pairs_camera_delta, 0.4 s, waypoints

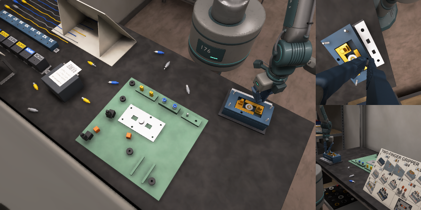R 390 -29 830, 7 48 88, 95 -30 8, 6. Base. Camera 810, -1 -49 -87

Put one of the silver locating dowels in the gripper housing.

position x=-2 y=-1 z=+0 rotation rx=-0.2 ry=+0.0 rz=-0.1 grip=-6 | base forward=+1 left=+0 turn_left=+0.0
